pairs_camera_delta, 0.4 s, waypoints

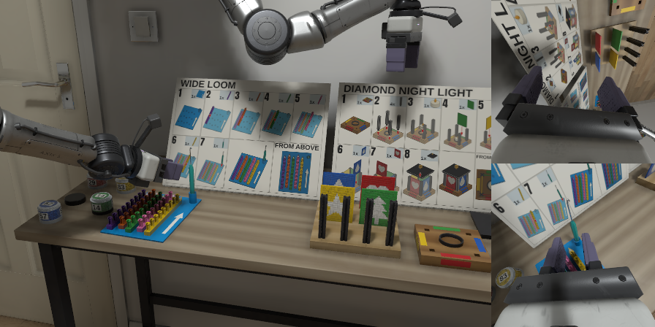R -172 13 1052, 67 16 73, 68 26 -68, 30. L 357 -226 1039, 3 96 28, -56 25 -79, 94. Base. Camera 1300, -1 -93 -36

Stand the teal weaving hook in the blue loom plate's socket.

R: position x=-18 y=-45 z=-35 rotation rx=-9.7 ry=-3.5 rz=+9.4 | L: position x=+0 y=+0 z=+0 | base forward=+0 left=+0 turn_left=+0.0
